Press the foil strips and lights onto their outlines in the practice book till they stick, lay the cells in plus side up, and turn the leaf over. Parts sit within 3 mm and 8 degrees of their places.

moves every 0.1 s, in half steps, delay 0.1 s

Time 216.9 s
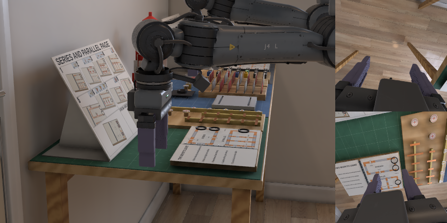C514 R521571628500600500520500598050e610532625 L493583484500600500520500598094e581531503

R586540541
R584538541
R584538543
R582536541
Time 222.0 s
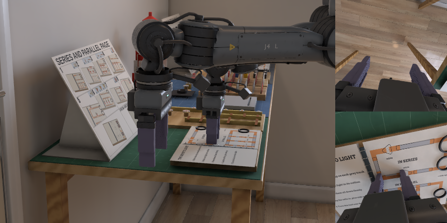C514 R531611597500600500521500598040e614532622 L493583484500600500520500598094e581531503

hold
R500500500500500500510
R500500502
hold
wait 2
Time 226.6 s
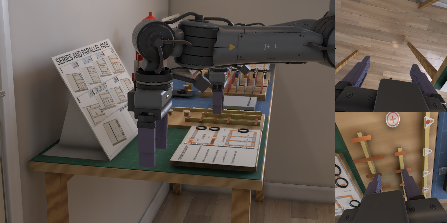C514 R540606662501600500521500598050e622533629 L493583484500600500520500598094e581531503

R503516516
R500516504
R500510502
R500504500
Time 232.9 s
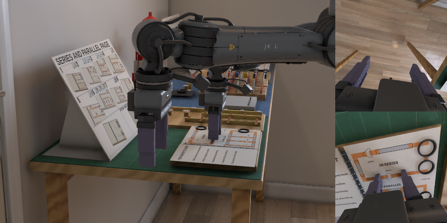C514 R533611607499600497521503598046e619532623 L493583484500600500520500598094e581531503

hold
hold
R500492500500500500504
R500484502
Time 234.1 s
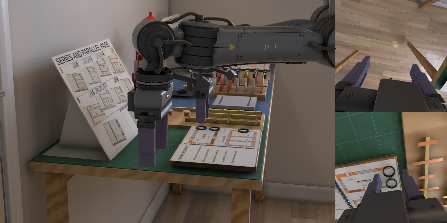C514 R524605632500600498521502598050e614532626 L493583484500600500520500598094e581531503

R473506587504500500500
R475508579
R480512557
R489518534
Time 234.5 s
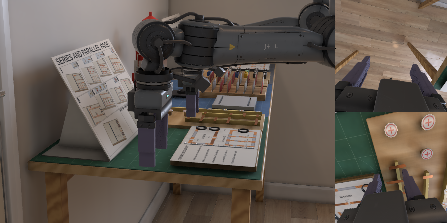C514 R518606651500600500521500598050e605531632 L493583484500600500520500598094e582531503

R495520514
R500516504
R500510500
hold
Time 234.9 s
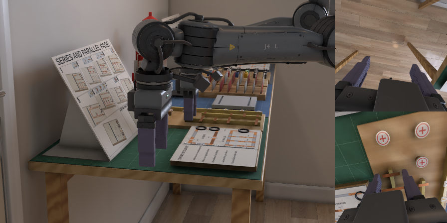C514 R517610654500600500521500598050e602530634 L493583484500600500520500598094e582531503

hold
hold
R500500500500500500488
hold
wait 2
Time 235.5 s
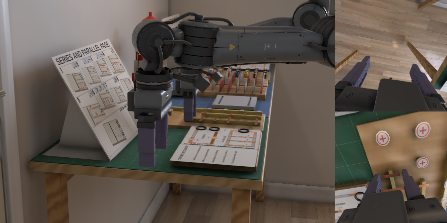C514 R517611654500600500521500598044e602530634 L493583484500600500520500598094e581531503

hold
hold
R500494500
R500486500
R502482492500494500500
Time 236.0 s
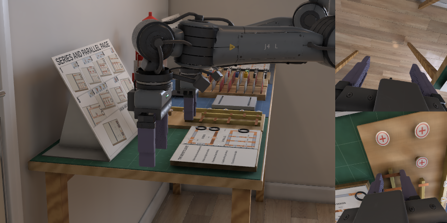C514 R517610654500600500521500598040e602530634 L493583484500600500520500598094e581531503

R503482476500482500500
R504484452500464500500
R505488424500444500500
R508494406500430500500
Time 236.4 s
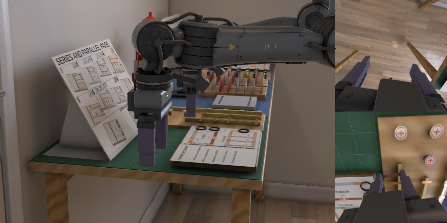C514 R518606646500600500501500600040e604531633 L493583484500600500520500598094e581531503

R508496400500426500500
R508498402500426500500
R508500402500426500500
R508502402498428500500
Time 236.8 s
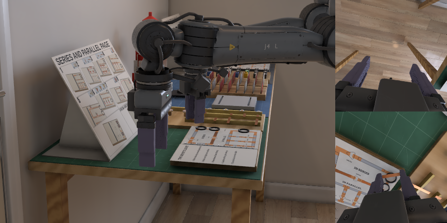C514 R520605624500600501447499585040e607531631 L493583484500600500520500598094e581531503

R508504400498428500500
R508508404500430500500
R505510412500434500500
R505512428498446498500
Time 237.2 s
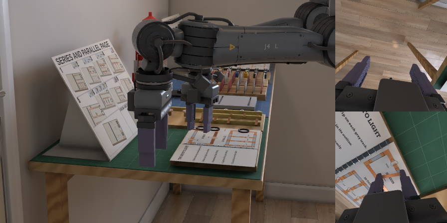C514 R522606603500600501410499544040e604531630 L493583484500600500520500598094e581531503

R504514452498464498500
R503518474500482500500
R500516492500494500500
R500512500
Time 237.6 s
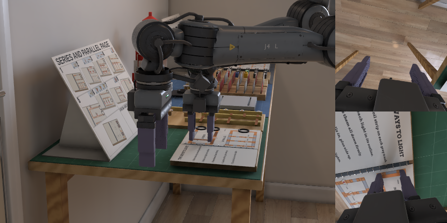C514 R522610593500600501402500521040e599529629 L493583484500600500520500598094e581531503

hold
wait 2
R500500500500500500506
R498500500
hold
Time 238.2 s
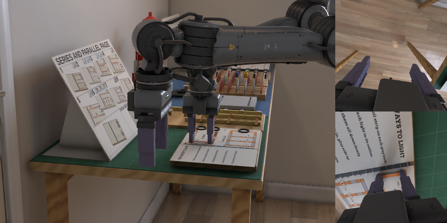C514 R522611593500600500402500521040e598529629 L493583484500600500520500598094e581531503

hold
hold
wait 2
R500498500
R510496498
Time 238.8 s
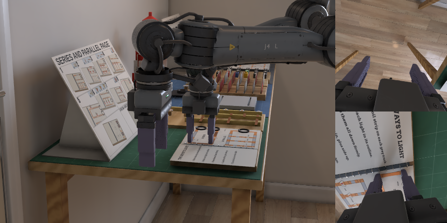C514 R522611593500600500402500521046e598529629 L493583484500600500520500598094e581531503

R530496493498500498500
R538500492498500496500
R532502493500500496500
R518502497500500496500
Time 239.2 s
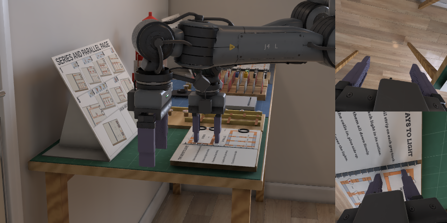C514 R527610592502600499402502521046e602530629 L493583484500600500520500598094e581531503

R508504498
R502504500
R502506500
hold
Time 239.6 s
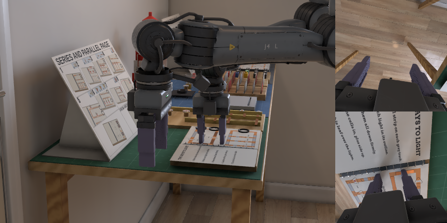C514 R530611592503600499402504521046e604531628 L493583484500600500520500598094e581531503

hold
hold
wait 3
R500500500
hold
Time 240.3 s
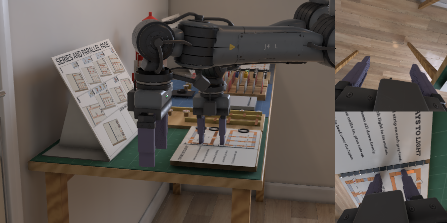C514 R530611592503600499402503521046e604531629 L493583484500600500520500598094e581531503

hold
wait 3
R500492500500500500534
R500482502500502500500
R499480516500512500500
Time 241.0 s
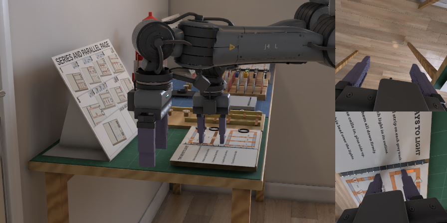C514 R530610592503600499402503521046e604531628 L493583484500600500520500598094e581531503

R499482534500526500500
R496486562500546502500
R497490586500564502500
R496492598502572500500
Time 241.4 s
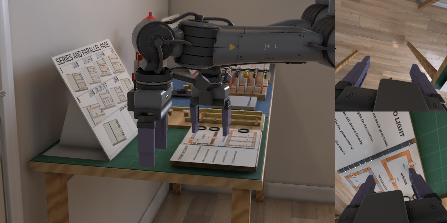C514 R529606602502600498412503547080e609532628 L493583484500600500520500598094e581531503

R494494598502574500500
R492496596502574502500
R494498598502572502500
R496502598502572500500
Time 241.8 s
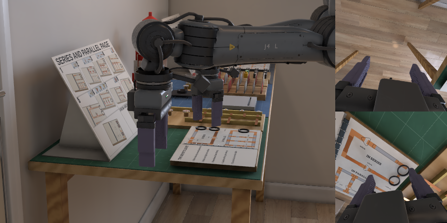C514 R528605624501600498451502587080e615532629 L493583484500600500520500598094e581531503

R494504596502572500500
R494506592504568500500
R495508582504560500500
R498512560502544500500
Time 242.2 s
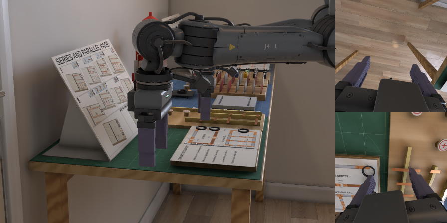C514 R527606645500600499503501600080e614532630 L493583484500600500520500598094e581531503

R499516536500528500500
R499518516
R500516504502502500500
R500510500
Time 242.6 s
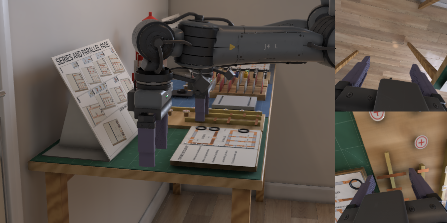C514 R527610652500600499521501598080e612532631 L493583484500600500520500598094e581531503

hold
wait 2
R500500500500500500488
hold
hold
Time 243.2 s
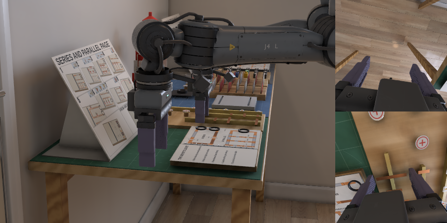C514 R527610652500600500521500598080e612532632 L493583484500600500520500598094e581531503

hold
hold
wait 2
R500492500
R500484496
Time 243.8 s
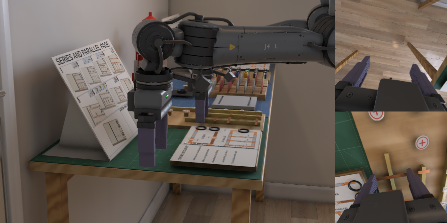C514 R527610652500600500521500598070e612532632 L493583484500600500520500598094e581531503

R499480484
R493480466
R486486437
R481490413
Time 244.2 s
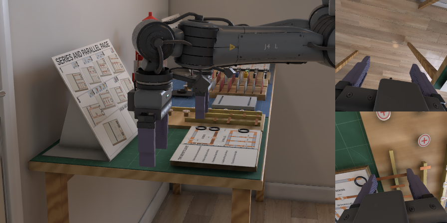C514 R526606648500600500521500598070e613532631 L493583484500600500520500598094e581531503

R480496403
R480500405
R482504409
R483508417
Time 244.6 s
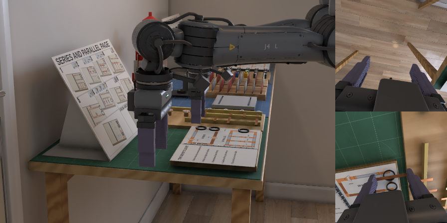C514 R522605628500600500521500598070e610532628 L493583484500600500520500598094e581531503

R488512441
R493518466
R497518484
R498514494
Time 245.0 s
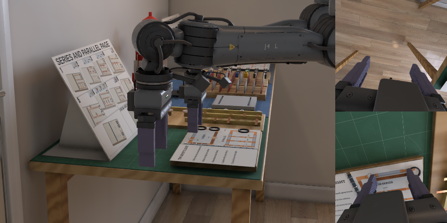C514 R519608614500600500521500598070e606531625 L493583484500600500520500598094e581531503

R500508500
hold
hold
hold
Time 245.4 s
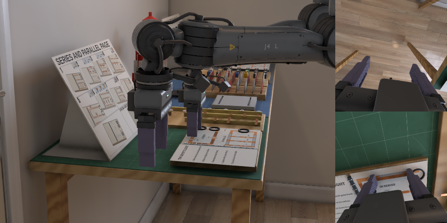C514 R519610614500600500521500598070e605531624 L493583484500600500520500598094e581531503

R502502500500500500506
hold
hold
hold
hold
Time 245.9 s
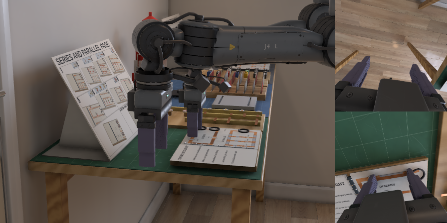C514 R519610614500600500521500598076e606531624 L493583484500600500520500598094e581531503

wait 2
R500498502
R497498486498500500500
R490500458496500502500
R486500443496500502500
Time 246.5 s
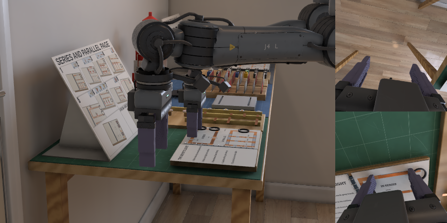C514 R518610612500600499521501598076e605531624 L493583484500600500520500598094e581531503

R490502452496500500500
R493502470
R496504488
R500506498
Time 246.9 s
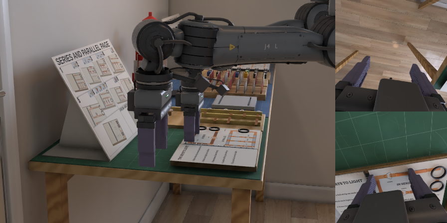C514 R516610602500600497521503598076e602530620 L493583484500600500520500598094e581531503

R502506500
R502504500
hold
hold
hold
R502502500
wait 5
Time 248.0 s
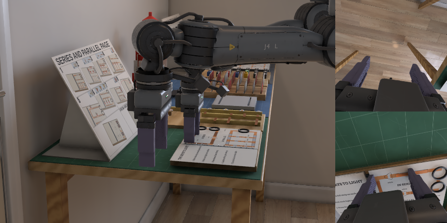C514 R516611602499600497521503598076e602530620 L493583484500600500520500598094e581531503

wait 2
R502492500498500500474
R502484502
R505480514
R513478533
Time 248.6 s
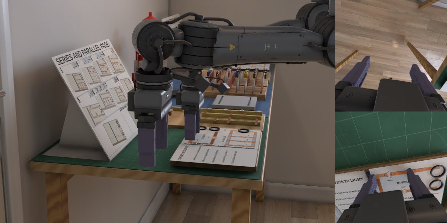C514 R517609603499600496521504598064e603530620 L493583484500600500520500598094e581531503

R526484561502500500500
R539490584
R542494594502500500500
R540496594
